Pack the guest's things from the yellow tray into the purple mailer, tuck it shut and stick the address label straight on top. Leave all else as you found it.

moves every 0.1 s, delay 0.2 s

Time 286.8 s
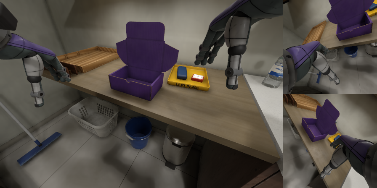C535 R537523306500600500497500600096t515488623i521606624m504606625r487607622e605506266 L441539314500600500503500400096t515512623i521394624m504394625r487393622e383523256

hold
R500498500 L500498500
R500494500e498500505 L500494500e501500503
R500489499e497498507 L500488500e503498505
R500484500e497493506 L500484500e503493504
R500480500e496489505 L500480499e503489504
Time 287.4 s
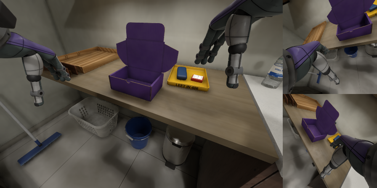C535 R537523307500600500497500600096t515488623i521606624m504606625r487607622e605508268 L441539314500600500503500400096t515512623i521394624m504394625r487393622e383525256

R500475499501500500500e495486505 L500476499501500500500e504487505
R500474499e495484504 L500474500e505485505
R500478500e497483502 L500477500e504484503
R500478500e497482501 L500478500e503482502
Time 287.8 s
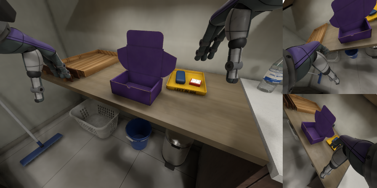C535 R537520308500600501497499600096t515488623i521606624m504606625r487607622e603511272 L441537316500600501503501400096t515512623i521394624m504394625r487393622e384528260

R500480500e498483500 L500480500e502483501
R500482500e498484500 L500482500e502485500
R500480500e498482500 L500480500e502483500
R500478499e498480498 L500478500e503481499
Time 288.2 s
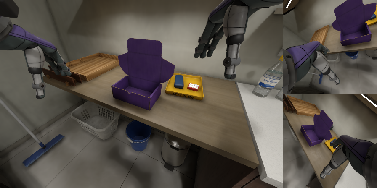C535 R537520310500600501497499600096t515488623i521606624m504606625r487607622e602511274 L441536318500600501503501400096t515512623i521394624m504394625r487393622e386529263

R500479499e499480498 L500478499e502480499
R500480500e499481497 L500480499e502481498
R500479500501500500500e499481497 L500480500501500500500e502482498
R500481499e499482497 L500481500e502482498
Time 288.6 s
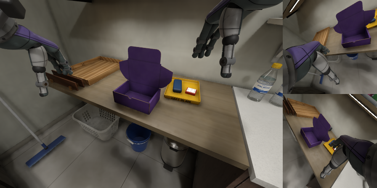C535 R537520312500600501497499600096t515488623i521606624m504606625r487607622e601514276 L441536320500600501503501400096t515512623i521394624m504394625r487393622e387532266

R500481499e499483497 L500481499e503483498
R500481499e499482496 L500480499e503482497
R500478500e499479494 L500478500e503479496
R500481500e500480493 L500482500e503481495
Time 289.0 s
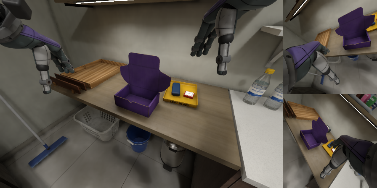C535 R537520315500600502497498600096t515488623i521606624m504606625r487607622e600515278 L441536324500600502503502400096t515512623i521394624m504394625r487393622e388533268

R500482500e499481493 L500482500e503482494
R500480500e499479492 L500479500e504479494
R500482500e498481491 L500482500e505482494
R500485501e499483490 L500486500e505485493
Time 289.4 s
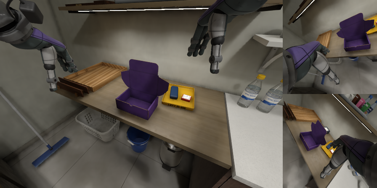C535 R537522321500600502496498600096t515488623i521606624m504606625r487607622e599516281 L441538329500600502503502400096t515512623i521394624m504394625r487393622e389535271

R500490502500500500500e499485489 L500490501499500500500e505486491
R500496503499500500500e498491492 L500497502e506493494
R500501503499500500500e498498497 L500501503499500500500e504500499
L500504502e502504502
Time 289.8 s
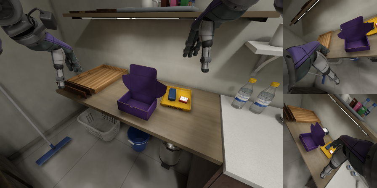C535 R536525329500600501497499600096t515488623i521606624m504606625r487607622e599518285 L440541337500600501503501400096t515512623i521394624m504394625r487393622e391537276

R500500500
hold
R500497498500500500500
hold
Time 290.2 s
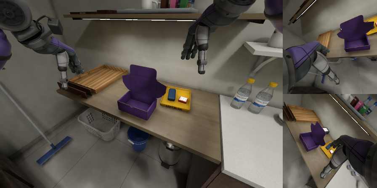C535 R536527331500600500497500600096t515488623i521606624m504606625r487607622e598518285 L440543339500600500503500400096t515512623i521394624m504394625r487393622e392538277

R499500500500500501500
R495502500499499503500
R491505499497499506500
R486507498494499510500e501504500
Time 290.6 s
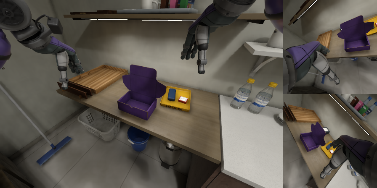C535 R536527331500600500497500600096t515488623i521606624m504606625r487607622e598518285 L440543339500600500503500400096t515512623i521394624m504394625r487393622e392538277

R480509497492498514500e501504500
R475511496490498517500e501507501
R471512494487499521500e501510501
R467508493485501525500e502511500
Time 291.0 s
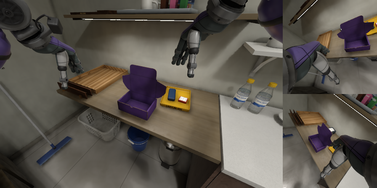C535 R528531330482598489493510599096t515488623i521606624m504606625r487607622e598520286 L440543339500600500503500400096t515512623i521394624m504394625r487393622e392538277

R465505491481503528500e503513500
R464501491477504531500e502515501
R464494493474506534500e503516500
R467486498470510537500e503517499
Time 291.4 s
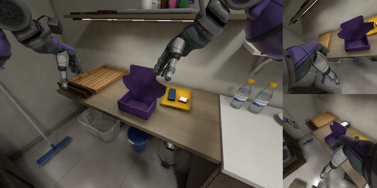C535 R512534325447578467487531594096t515488623i521606624m504606625r487607622e599525286 L440543339500600500503500400096t515512623i521394624m504394625r487393622e392538277

R472479505464513539500e503519498
R480474515461515540500e503519498
R490473528457519541500e504520497
R502477542452521541500e504521496
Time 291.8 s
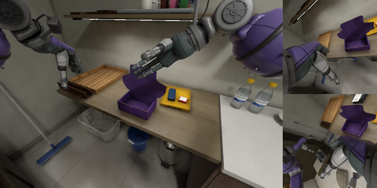C535 R497525326412517455474562574096t515488623i521606624m504606625r487607622e600532286 L440543339500600500503500400096t515512623i521394624m504394625r487393622e392538277

R515482554450523541500e503520495
R528494566447525542500e503522494
R538508571446525542500e501523495
R543519568447524542500e499524497
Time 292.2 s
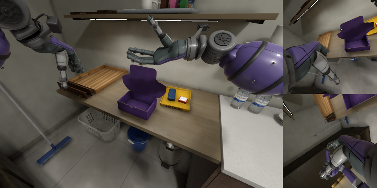C535 R500513347418443501446577534096t515488623i521606624m504606625r487607622e601541285 L440543339500600500503500400096t515512623i521394624m504394625r487393622e392538277

R539525557452521540500e495525498
R532531545457517538500
R526536534460514536500e489527500
R522548526459512533500e489528499
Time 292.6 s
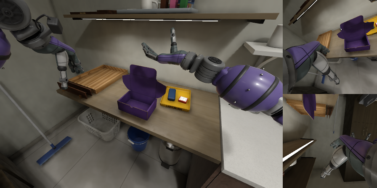C535 R519521377472436572412546507096t515488623i521606624m504606625r487607622e600551283 L440543339500600500503500400096t515512623i521394624m504394625r487393622e392538277

R520555520458511530500e489527498
R523563515455512529500e490524497
R529564508454513527500e494517496
R535559502454515525500e497509496
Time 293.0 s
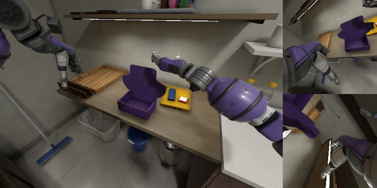C535 R531545389509488599401503510096t515488623i521606624m504606625r487607622e595563283 L440543339500600500503500400096t515512623i521394624m504394625r487393622e392538277

R537550496458516521500e500503498
R536542490463516519500e502500498
R533535485465516517500e503499498
R527526481469514516500e503497499
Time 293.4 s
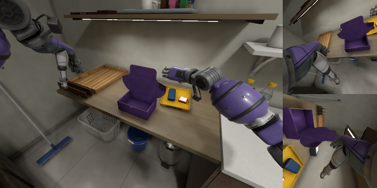C535 R544570389522549584407484533096t515488623i521606624m504606625r487607622e594568281 L440543339500600500503500400096t515512623i521394624m504394625r487393622e392538277

R520522479473512514500e503498499
R516516479475510512500e502498500
R512513479478508511500e502498500 L500500500
R509509482482507509500e502498499
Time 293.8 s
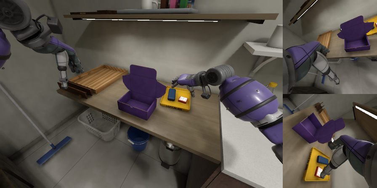C535 R557585378517589542423486562096t515488623i521606624m504606625r487607622e596567280 L440543339500600500503500400096t515512623i521394624m504394625r487393622e392538277

R507506485486506507500e501498500
R504503488489504505500e501499500
R503502492492502503500
R502501496
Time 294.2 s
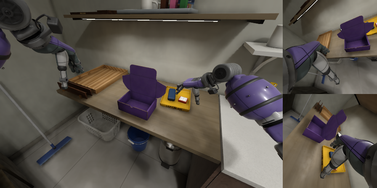C535 R560589370508598517431493572096t515488623i521606624m504606625r487607622e596566280 L440543339500600500503500400096t515512623i521394624m504394625r487393622e392538277

hold
R500500500500500500500
hold
hold
B501500500
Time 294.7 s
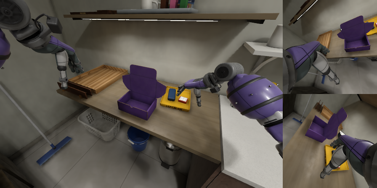C535 R561590368506599512432496573096t515488623i521606624m504606625r487607622e597566280 L440543339500600500503500400096t515512623i521394624m504394625r487393622e392538277

B507502497
B518506493
B530510489
B540513485
B548515482
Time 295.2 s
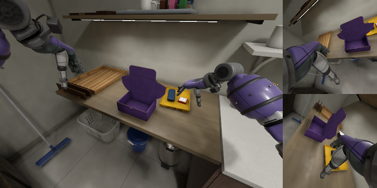C534 R561589368506599512432495573096t515488623i521606624m504606625r487607622e596566281 L440542339500600501503501400096t515512623i521394624m504394625r487393622e391538278

B555517479
B558518479
B562519477
B560518477
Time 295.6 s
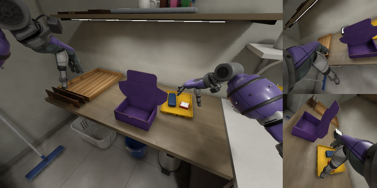C535 R561589368506599512432495573096t515488623i521606624m504606625r487607622e597566280 L440543339500600500503500400096t515512623i521394624m504394625r487393622e392538277

B560518477
B554516480
B547514483
B539512485
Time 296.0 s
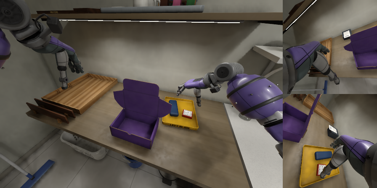C535 R561589368506599512432496573096t515488623i521606624m504606625r487607622e597566280 L440543339500600500503500400096t515512623i521394624m504394625r487393622e392538277

B529509489
B519506493
B508503497
hold
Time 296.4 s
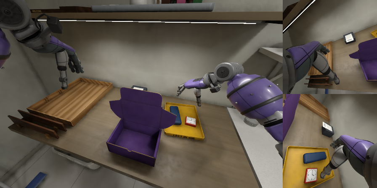C535 R561590368506599512432496573096t515488623i521606624m504606625r487607622e597566280 L440543339500600500503500400096t515512623i521394624m504394625r487393622e392538278

hold
hold
hold
hold
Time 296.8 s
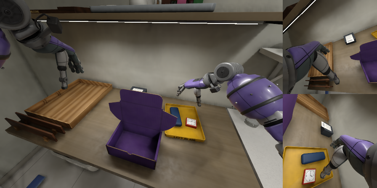C535 R561589368506599512432496573096t515488623i521606624m504606625r487607622e597566280 L440543339500600500503500400096t515512623i521394624m504394625r487393622e392538277

hold
hold
R497508501501492499500t500502501i500498501m500498500r500498500
R493518504502483498500t500507501i500493501m500492500r500492500
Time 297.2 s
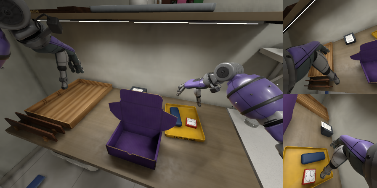C535 R561590368506599512432496573096t515488623i521606624m504606625r487607622e597566280 L440543339500600500503500400096t515512623i521394624m504394625r487393622e392538277

R490526505503477497500t500511501i500489501m500488500r500488500
R488530506504473496500t500507501i500494500m500488500r500489500
R487532506504470496500t500505500i500496500m500495500r500495500
R488530506504471496500t500504500i500498500r500497500
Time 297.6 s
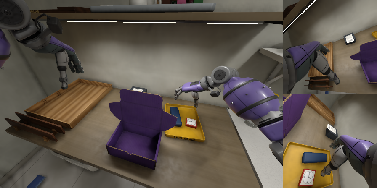C535 R558596369506599516418496557089t515495624i521598626m504599625r488599622e594568282 L440543339500600500503500400096t515512623i521394624m504394625r487393622e392538277

R490525504503477496500t500516501i500491501m500497500
R493517503502483497500t500501500i500499500m500499500
R497509501501491499500t500513500i500492500m500494500
Rt500494499i500502499m500501500
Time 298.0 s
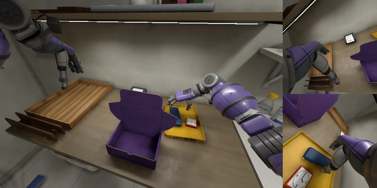C535 R553609372503597523402499519075t515503625i521593626m504593625r488593622e585568288 L440543339500600500503500400096t515512623i521394624m504394625r487393622e392538277

Rm500501500
R500500500i500504500
R500502500
R500512500500499499500
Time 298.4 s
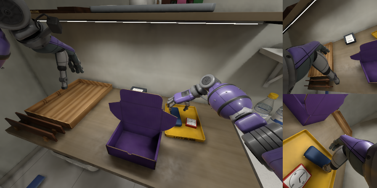C535 R552611372502597524401499511071t515505625i521590625m504591625r488593622e583568289 L440543339500600500503500400096t515512623i521394624m504394625r487393622e392538277

R500522499
R499527499
R500528500
R500522500
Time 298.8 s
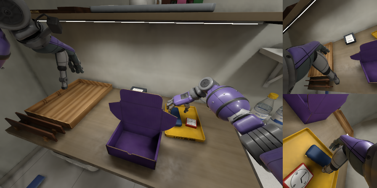C535 R552616372503597524400500510075t515502624i521592626m504592625r488593622e581569289 L440543339500600500503500400096t515512623i521394624m504394625r487393622e392538277

R500516500
R500508500
hold
R500500500
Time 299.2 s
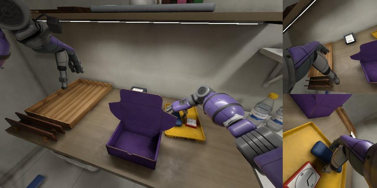C535 R552626372503597524400500510075t515502624i521592626m504592625r488593622e579572289 L440543339500600500503500400096t515512623i521394624m504394625r487393622e392538277

hold
Rt500504500i500498500m500497500r500497500
Rt500506500i500496500m500495500r500495500
Ri500496500m500495500r500495500
Rt500505500i500496500m500495500r500495500
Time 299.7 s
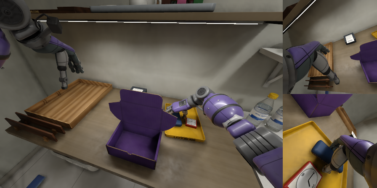C535 R552627372503597524400500510073t515503624i521591626m504591625r488591622e578572289 L440543339500600500503500400096t515512623i521394624m504394625r487393622e392538277

Rt500505500i500496500m500495500r500495500
Rt500505500i500496500m500495500r500495500
Rt500505500i500496500m500495500r500495500
Rt500504500i500495500m500495500r500495500
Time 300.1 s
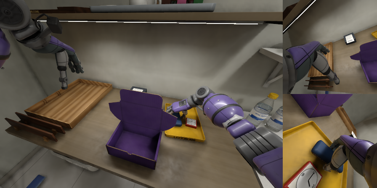C535 R552627372503597524400500510060t515510624i521586626m504584625r488585622e578572289 L440543339500600500503500400096t515512623i521394624m504394625r487393622e392538277

Rt500504500m500495500r500495500
Rt500499500i500495500m500500499r500495500
Ri500495500m500501500r500501500
Rt499501500i500500499m500499500r500500499
